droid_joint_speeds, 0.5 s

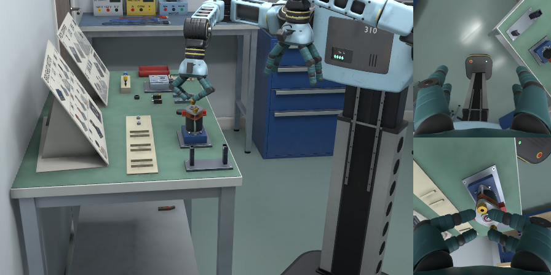R joints 63 97 -65 122 -89 72 93, 407 -386 117, 23 10 -97, -39 92 0, 16, tips 19 -16 109, 19 16 109, -19 16 109, -19 -16 109. L joints 106 6 -79 84 -75 103 -9, 408 -52 273, 0 0 -100, 0 -100 0, 112, tips 19 66 131, 19 -66 131, -19 -66 131, -19 66 131. Torso joints 747. Base. Camera 1591 556 657, -74 -55 -40, -60 80 2

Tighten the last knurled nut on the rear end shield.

[-0.05, -0.22, 0.09, -0.29, 0.32, 0.46, -2.18, 0.86, 0.000, 0.000, 0.000, 0.000, 0.000, 0.000, 0.000, 0.000, 0.000, 0.000, 0.000, 0.000, 0.00, 0.00, 0.00, 0.00, 0.00, 0.00, 0.00, 0.00, 0.000, 0.000, 0.000, 0.000, 0.000, 0.000, 0.000, 0.000, 0.000, 0.000, 0.000, 0.000, 0.000, 0.000, 0.000, 0.000]
